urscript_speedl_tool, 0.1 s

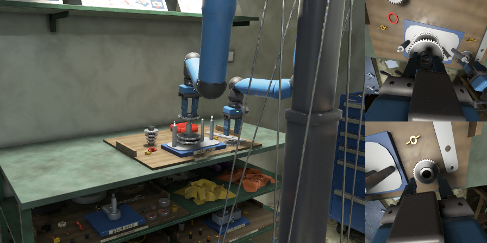R 233 411 1605, -6 99 8, 82 0 57, 56. L 32 302 1512, -6 99 9, 82 0 57, 42. Base. Camera 483, 0 22 98, 100 -1 0

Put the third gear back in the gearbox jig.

speedl(in_tool([-0.002, 0.003, 0.017, 0.00, 0.00, 0.00]), a=5) # right
rq_move(104) # right
speedl(in_tool([0.000, 0.000, 0.000, 0.00, 0.00, 0.00]), a=5) # left
rq_move(169) # left
set_base([0.000, 0.000, 0.00])
